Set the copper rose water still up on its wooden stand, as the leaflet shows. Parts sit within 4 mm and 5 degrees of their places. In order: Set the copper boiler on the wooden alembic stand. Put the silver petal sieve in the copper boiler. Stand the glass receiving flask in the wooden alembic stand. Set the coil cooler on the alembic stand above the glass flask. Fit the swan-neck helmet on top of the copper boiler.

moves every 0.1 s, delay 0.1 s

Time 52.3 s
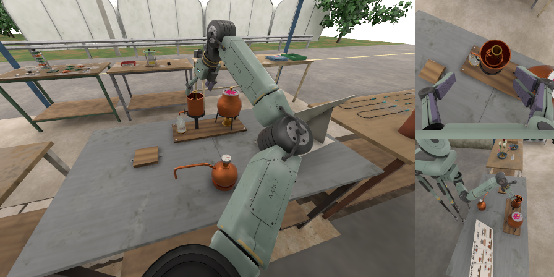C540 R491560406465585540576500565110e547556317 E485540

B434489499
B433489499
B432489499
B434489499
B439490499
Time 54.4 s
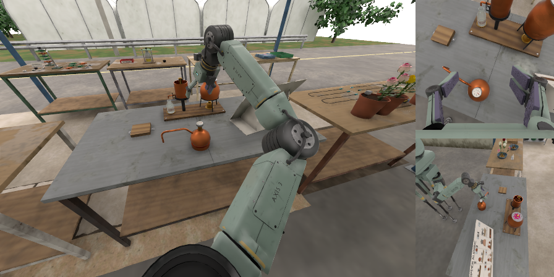C540 R491563404470584544583500556096e552558312 E485540

R500518488502519501500
R501518488502519501500
R501518488501519500500
R501518488501519500500
R501518488501519500500
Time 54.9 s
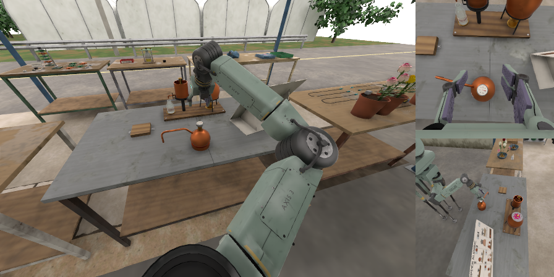C540 R491572398485582555597500526068e559559306 E485540

R501517489501518500500
R501517490501517500500
R500513492501513500500
R501509494501509500500
R500504497500505500500
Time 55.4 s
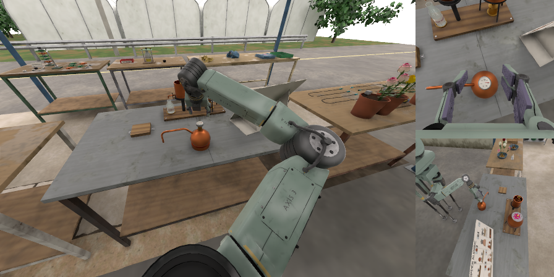C540 R491581393502581559600500496068e559557305 E485540

hold
hold
hold
R500511500
R500523500
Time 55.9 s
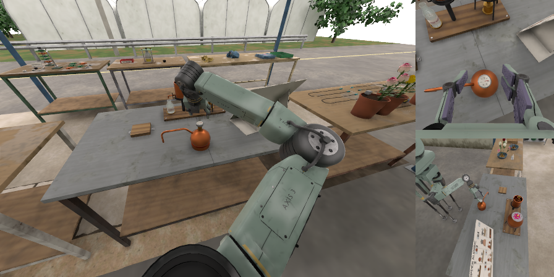C540 R491582392505581558600500492068e559557305 E485540

R500531500
R500532500
R500527500
R500519500
R500510499
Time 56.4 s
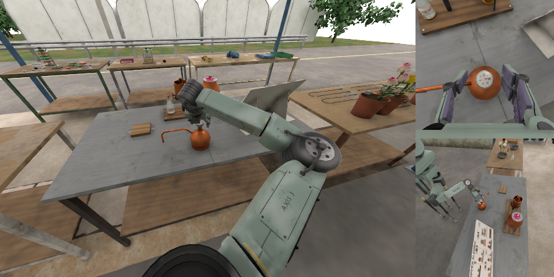C540 R491595392505581558600500492068e561563305 E485540

hold
R500500500
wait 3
R500500500500500500460
R500500500500500500460
R500500500500500500460
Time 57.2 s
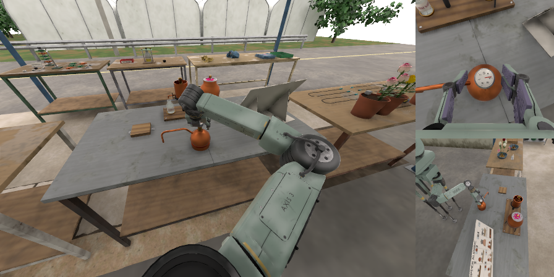C540 R491598392505581558600500492068e561564305 E485540

R500500500500500500460
R500500500500500500460
R500500500500500500460
R500500500500500500462
hold
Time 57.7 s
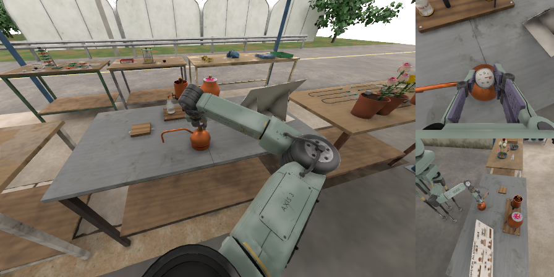C540 R491598392505581558600500492035e561564305 E485540

hold
hold
R500494500
R499484500
R497469503501499500500
R494457507501497500500
